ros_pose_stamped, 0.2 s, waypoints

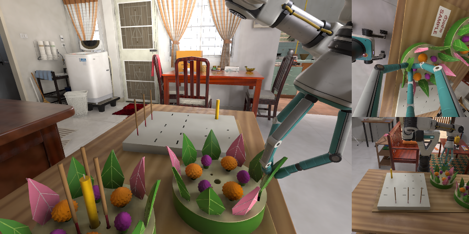R 388 139 902, 29 -9 -95, 91 -30 30, 4, tips 0 -12 199, 5 4 198, -5 3 197. Camera 490 442 1105, 22 -91 -35, -97 -23 0
pose: {position: {x: 0.3877, y: 0.1392, z: 0.9020}, orientation: {x: 0.800, y: 0.581, z: 0.090, w: 0.122}}
gripper: {position: 0.0036}
thumb: {thumb_x: 0.0000, thumb_y: -0.0118, thumb_z: 0.1992}
index: {index_x: 0.0052, index_y: 0.0043, index_z: 0.1979}
middle: {middle_x: -0.0052, middle_y: 0.0032, middle_z: 0.1972}

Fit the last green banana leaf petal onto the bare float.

pose: {position: {x: 0.3875, y: 0.1361, z: 0.8981}, orientation: {x: 0.783, y: 0.606, z: 0.101, w: 0.099}}
gripper: {position: 0.0201}
thumb: {thumb_x: 0.0000, thumb_y: 0.0162, thumb_z: 0.1881}
index: {index_x: -0.0038, index_y: -0.0167, index_z: 0.1905}
middle: {middle_x: 0.0049, middle_y: -0.0153, middle_z: 0.1890}
